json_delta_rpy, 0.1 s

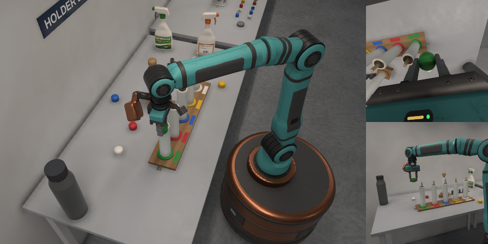R 555 356 277, -1 1 -100, 1 100 1, 39. Base. Camera 304 1065 1145, 16 -65 -74, -97 -25 1

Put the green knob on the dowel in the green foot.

{"arm": {"position": {"x": 4.7, "y": -15.5, "z": 11.9}, "grip": 0.27}}
